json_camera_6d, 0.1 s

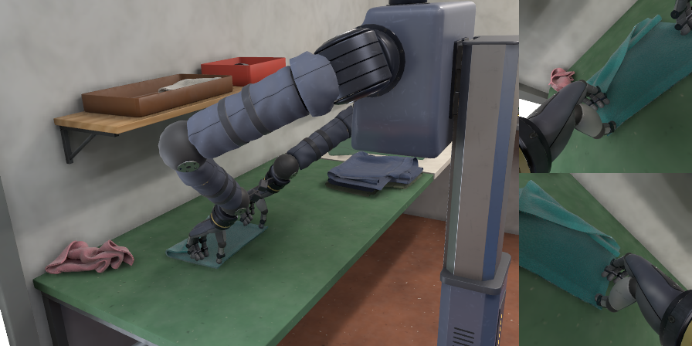R -18 153 1513, 2 94 34, -86 -16 48, 37, tips 15 21 124, 21 73 125, 4 73 125, -13 74 121, -28 76 109. L -129 224 1327, 2 94 35, 79 20 -58, 37, tips 14 -20 124, 21 -73 126, 4 -73 125, -13 -73 121, -28 -75 110. Base. Camera 647, -5 -95 -32
{"right": {"position": [-0.018, 0.153, 1.513], "rotation": [-0.509, 0.303, -0.806, -0.861, -0.162, 0.483], "gripper": 0.037, "thumb": [0.015, 0.021, 0.124], "index": [0.021, 0.073, 0.125], "middle": [0.004, 0.073, 0.125], "ring": [-0.013, 0.074, 0.121], "little": [-0.028, 0.076, 0.109]}, "left": {"position": [-0.129, 0.224, 1.327], "rotation": [0.617, -0.284, 0.734, 0.787, 0.199, -0.584], "gripper": 0.037, "thumb": [0.014, -0.020, 0.124], "index": [0.021, -0.073, 0.126], "middle": [0.004, -0.073, 0.125], "ring": [-0.013, -0.073, 0.121], "little": [-0.028, -0.075, 0.110]}, "base": [0.000, 0.000, 0.000]}

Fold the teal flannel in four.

{"right": {"position": [-0.018, 0.158, 1.515], "rotation": [-0.510, 0.302, -0.806, -0.860, -0.162, 0.483], "gripper": 0.037, "thumb": [0.015, 0.021, 0.124], "index": [0.021, 0.073, 0.125], "middle": [0.004, 0.073, 0.125], "ring": [-0.013, 0.074, 0.121], "little": [-0.028, 0.076, 0.109]}, "left": {"position": [-0.129, 0.230, 1.328], "rotation": [0.617, -0.285, 0.734, 0.787, 0.200, -0.584], "gripper": 0.037, "thumb": [0.015, -0.020, 0.124], "index": [0.021, -0.073, 0.126], "middle": [0.004, -0.073, 0.125], "ring": [-0.013, -0.073, 0.121], "little": [-0.028, -0.075, 0.110]}, "base": [0.000, 0.000, 0.000]}
